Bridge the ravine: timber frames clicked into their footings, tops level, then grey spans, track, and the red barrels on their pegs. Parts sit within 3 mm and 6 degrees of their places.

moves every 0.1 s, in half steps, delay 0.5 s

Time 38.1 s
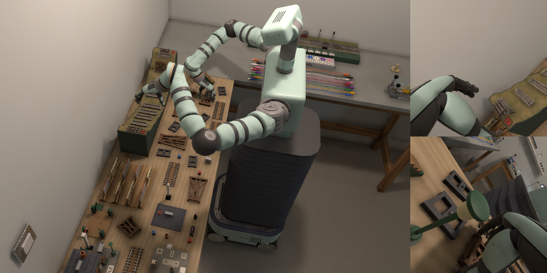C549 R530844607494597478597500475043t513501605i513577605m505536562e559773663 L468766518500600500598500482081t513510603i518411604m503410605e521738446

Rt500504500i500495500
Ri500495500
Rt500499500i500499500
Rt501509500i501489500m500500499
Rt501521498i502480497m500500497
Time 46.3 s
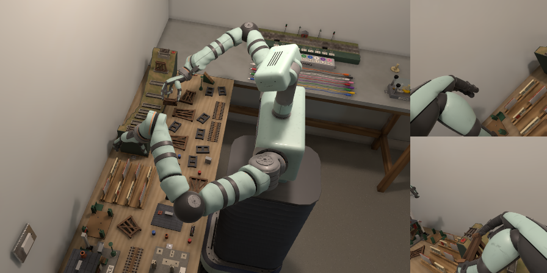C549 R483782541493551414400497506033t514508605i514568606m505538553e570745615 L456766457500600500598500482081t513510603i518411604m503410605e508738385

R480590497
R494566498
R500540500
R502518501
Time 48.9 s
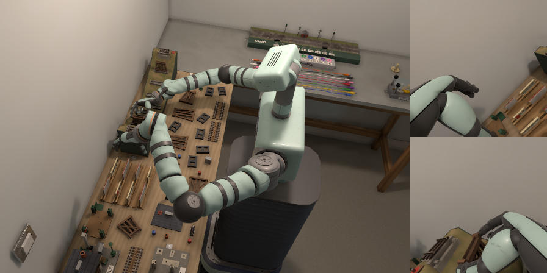C549 R450810538483525405402500518036t514505605i514570606m505538553e551791596 L456766457500600500598500482081t513510603i518411604m503410605e508738385

R567498588549498487500m500500505
R574512599554500484500m500499504
R575520604554500484500m500499504
R575526602551500486500
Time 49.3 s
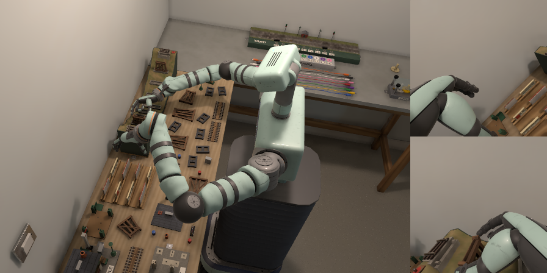C549 R452808541483531406402501518043t514501605i514576606m505538555e552787598 L456766457500600500598500482081t513510603i518411604m503410605e508738385

R574530599551500488500
R574532599549502487500
R574536599546502488500
R575540597546502490500
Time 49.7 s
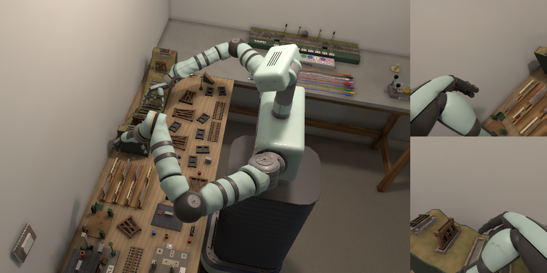C549 R467810560487563423402504519050t513497605i513581606m505537560e561764612 L456766457500600500598500482081t513510603i518411604m503410605e508738385

R575542597543504491500
R573542595541506491500
R570546591541506493500
R560544579534506494500
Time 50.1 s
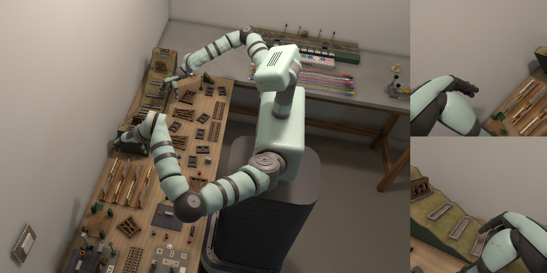C549 R483818583493587451403505523050t513497605i513581606m505537562e573750616 L456766457500600500598500482081t513510603i518411604m503410605e508738385

R550538564527504496500
R534530543518502498500
R519520524511502499500
R508508507
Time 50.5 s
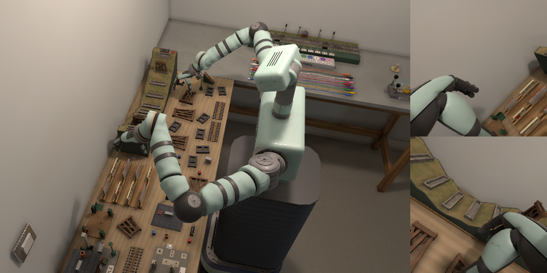C549 R499828606498598480404503527050t513497605i513581606m505537562e583745618 L456766457500600500598500482081t513510603i518411604m503410605e508738385

R503500499
hold
hold
hold
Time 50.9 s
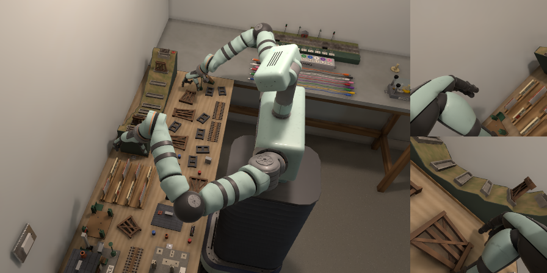C549 R508837619500600497405501530050t513497605i513581606m505537562e588747618 L456766457500600500598500482081t513510603i518411604m503410605e508738385

hold
R503506497t499504500i500496500
R504514495
R502520494i500496500
R501522496t500503500i500496500
R503516499t500503500i500496500
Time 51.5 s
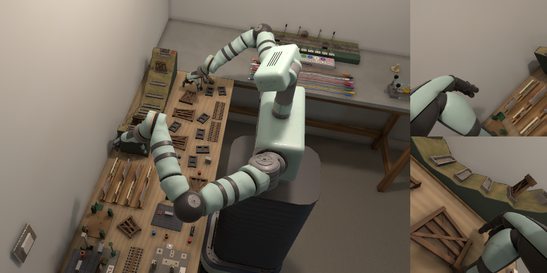C549 R509838620500600498405500531050t513497605i513581606m505537562e589747619 L456766457500600500598500482081t513510603i518411604m503410605e508738385

R503510499t500503500i500496500
R501504496t500503500i500496500
Rt500503500i500496500
Ri500496500
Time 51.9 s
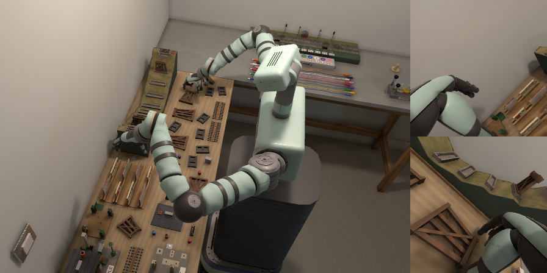C549 R509842619500600498405500531044t512501605i513577606m505537562e588750619 L456766457500600500598500482081t513510603i518411604m503410605e508738385

Rt500503500i500496500
Ri500496500
Rt500504500i500495500
Rt501514499i501485498m500500498
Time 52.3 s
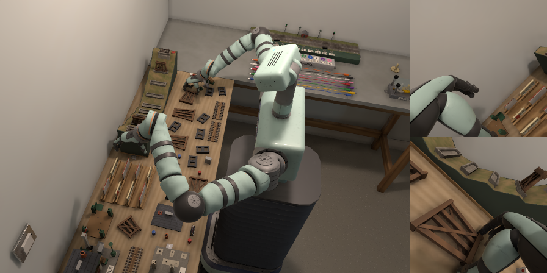C549 R509844619500600498405500531038t513504605i513572606m505537562e587752619 L456766457500600500598500482081t513510603i518411604m503410605e508738385

Rt502525497i503475495m500500497
Rt502527496i503474494
Rt502529495i503472493m500500497
hold
Rm500500497
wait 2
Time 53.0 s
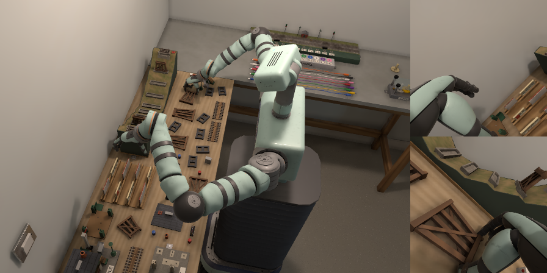C549 R509844619500600498405500531033t513507605i513568605m505537560e587752619 L456766457500600500598500482081t513510603i518411604m503410605e508738385

R499478497503498499500m500500498
R494458498509498499500
R483438494518498496500
R471422492530498493500m500500498
R463418492537498489500
R457418490544498488500
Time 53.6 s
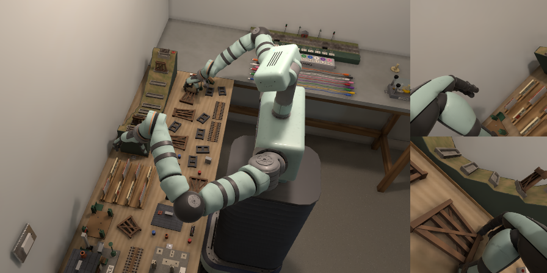C549 R509844619500600498405500531032t512507605i514568605m505537556e587752619 L456766457500600500598500482081t513510603i518411604m503410605e508738385

R453420488548498489500e446496490
R451424490551498488500
R446428490553498486500
R446438490555496487500
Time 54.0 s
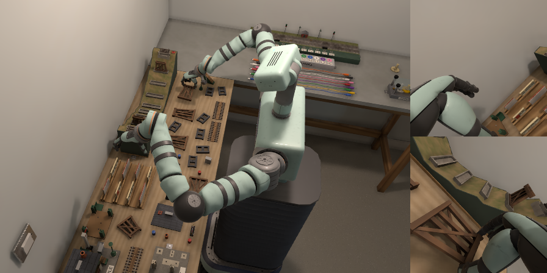C549 R505832619503599512404499529032t512507605i514568605m505537554e587747618 L456766457500600500598500482081t513510603i518411604m503410605e508738385

R452454492551496488500
R462474493543498491500t504528495m500501499
R477496494529500495500
R489510496516500497500
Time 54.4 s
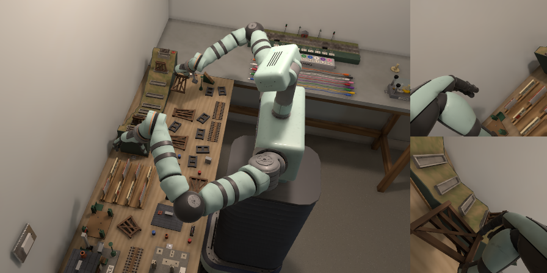C549 R495815618511588545404498527032t512508605i514568605m505537553e577746617 L456766457500600500598500482081t513510603i518411604m503410605e508738385

R498510499
hold
hold
hold
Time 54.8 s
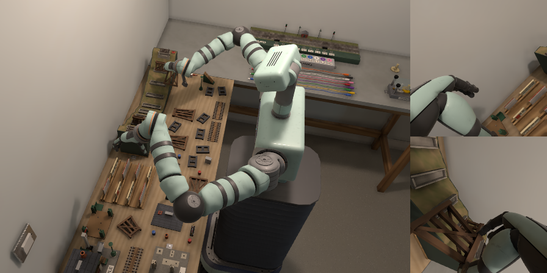C549 R484805618516565574403498524032t513507605i514568605m505537553e562749612 L456766457500600500598500482081t513510603i518411604m503410605e508738385

R494496500509498499500
R484494499516498495500t501528494
R472490495526498492500
R464488494537498489500
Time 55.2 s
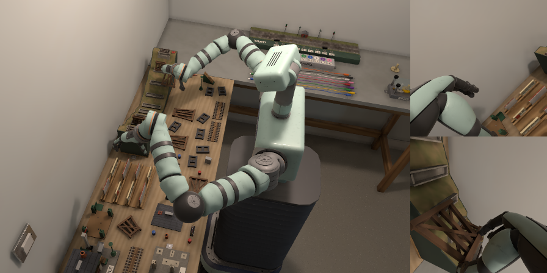C549 R482807617517560578403497524033t514507605i514568605m505538552e558752611 L456766457500600500598500482081t513510603i518411604m503410605e508738385

R456492493544496488500e438524458
R454494493547496486500
R460498495544496488500
R465504497537496489500
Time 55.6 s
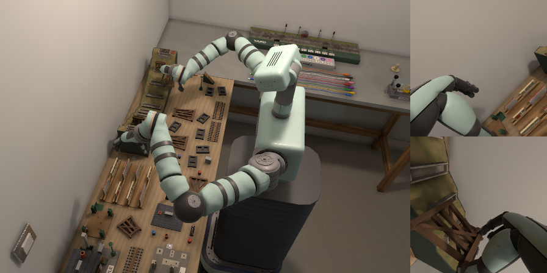C549 R480806618518552583403498522033t514508605i514568605m505538552e556753610 L456766457500600500598500482081t513510603i518411604m503410605e508738385

R478510497525498494500
R491512497514498496500
R496508499
hold
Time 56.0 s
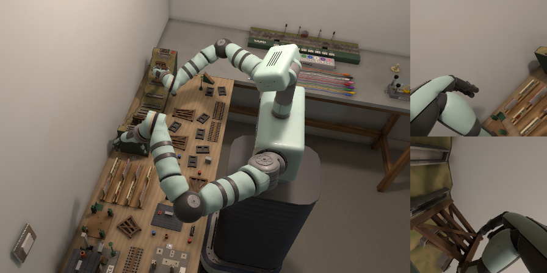C549 R470804617520520596402501520032t514508604i514568605m505538552e544758602 L456766457500600500598500482081t513510603i518411604m503410605e508738385

hold
hold
R503502499504498501500
R503508497506496500500
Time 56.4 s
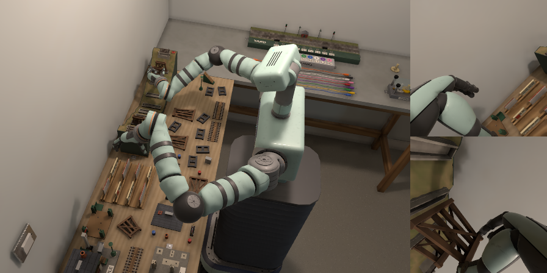C549 R465806617519503598402502519032t514508604i514568605m505538552e538764595 L456766457500600500598500482081t513510603i518411604m503410605e509738385

R503512497
R503510499
R504508499
R504504499
R502500501
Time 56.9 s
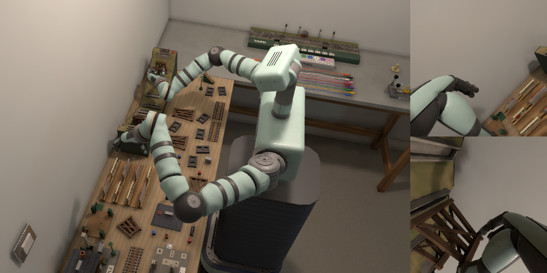C549 R465807617518502598402502518032t514508604i514568605m505538552e537765595 L456766457500600500598500482081t513510603i518411604m503410605e508738385

Rt500528495
hold
hold
R503496499t500514499i500485498
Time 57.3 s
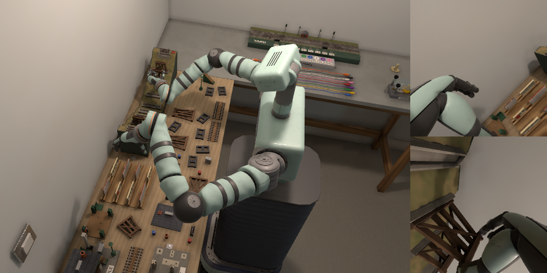C549 R465810616517500599401502517032t514508604i514568605m505538552e537767594 L456766457500600500598500482081t513510603i518411604m503410605e509738385

R503494499t501500500i500499500
Rt500499500i500501500
R504494499t501499500i501502500
R503492499t500499500i500502500
R503486497t500498500i500502500
